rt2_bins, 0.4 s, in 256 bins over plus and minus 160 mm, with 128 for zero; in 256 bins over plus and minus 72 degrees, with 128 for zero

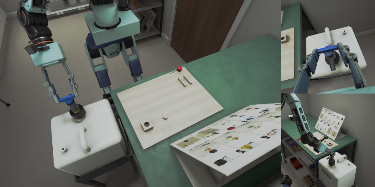R 426 -286 149, 71 0 -70, 1 -100 1, 55. Base. Camera 843 -145 597, -54 21 -81, 41 91 -3

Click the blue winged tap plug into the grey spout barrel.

0 129 128 115 128 128 128 171 128 128 128
